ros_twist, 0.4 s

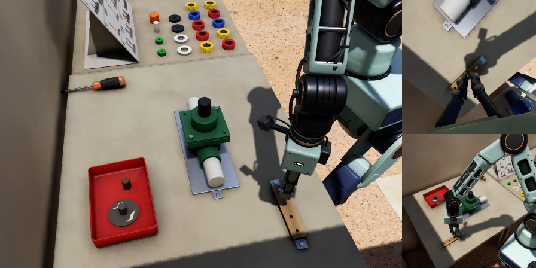R 374 205 69, 0 -1 -100, -67 -74 1, 10. Base. Camera 726 516 717, -27 -62 -74, -92 40 1

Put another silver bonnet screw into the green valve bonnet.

twist: {linear: {x: 0.079, y: -0.175, z: 0.120}, angular: {x: 0.01, y: 0.01, z: 0.00}}
gripper: {position: 0.000}
cmd_vel: {linear: {x: 0.000, y: 0.000}, angular: {z: 0.000}}
